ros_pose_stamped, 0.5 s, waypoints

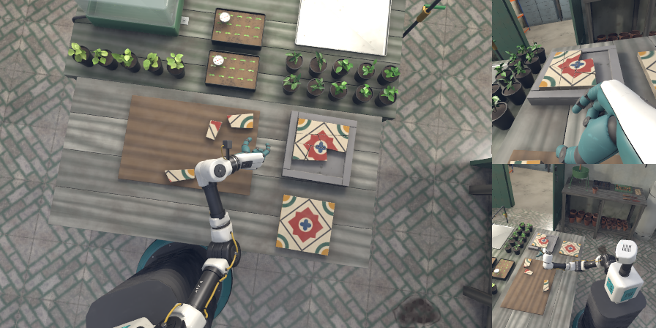R 509 -603 914, 58 -45 -68, -61 -80 1, 34, tips 15 13 125, 15 80 126, 6 44 74, -10 40 66, -21 39 60. Base. Camera 338 -497 2042, 10 -3 -99, -32 -95 0
pose: {position: {x: 0.5090, y: -0.6034, z: 0.9137}, orientation: {x: 0.869, y: -0.291, z: 0.377, w: 0.132}}
gripper: {position: 0.0341}
thumb: {thumb_x: 0.0148, thumb_y: 0.0129, thumb_z: 0.1246}
index: {index_x: 0.0148, index_y: 0.0803, index_z: 0.1255}
middle: {middle_x: 0.0063, middle_y: 0.0436, middle_z: 0.0738}
ring: {ring_x: -0.0096, ring_y: 0.0402, ring_z: 0.0659}
little: {little_x: -0.0211, little_y: 0.0390, little_z: 0.0595}
base: {forward: 0.0000, left: 0.0000, turn_left: 0.000}

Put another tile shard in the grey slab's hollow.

pose: {position: {x: 0.5976, y: -0.4405, z: 0.8992}, orientation: {x: 0.887, y: -0.305, z: 0.326, w: 0.121}}
gripper: {position: 0.0366}
thumb: {thumb_x: 0.0148, thumb_y: 0.0108, thumb_z: 0.1246}
index: {index_x: 0.0149, index_y: 0.0822, index_z: 0.1254}
middle: {middle_x: 0.0063, middle_y: 0.0437, middle_z: 0.0739}
little: {little_x: -0.0209, little_y: 0.0390, little_z: 0.0597}
base: {forward: -0.0001, left: 0.0001, turn_left: 0.000}
